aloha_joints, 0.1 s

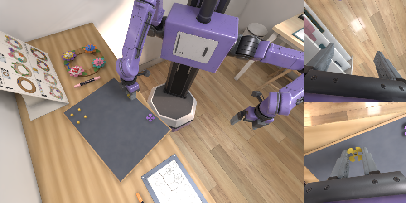R joints 164 -8 -2 124 25 -47 41, 417 -238 66, 1 1 -100, 60 80 1, 32. L joints 140 79 48 124 64 112 -169, 402 328 89, 0 0 -100, -11 99 0, 94. Torso joints 623. Base. Camera 782 -47 739, -47 -10 -88, -30 95 6
[2.443, 1.385, 0.835, 2.164, 1.121, 1.957, -2.948, 1.00, 2.871, -0.132, -0.029, 2.165, 0.431, -0.827, 0.709, 0.34, 0.623, 0.000, 0.000, 0.000]

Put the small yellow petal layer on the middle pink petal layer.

[2.443, 1.385, 0.835, 2.164, 1.120, 1.957, -2.948, 1.00, 2.936, -0.093, -0.195, 2.279, 0.413, -0.803, 0.701, 0.31, 0.623, 0.000, 0.000, 0.000]
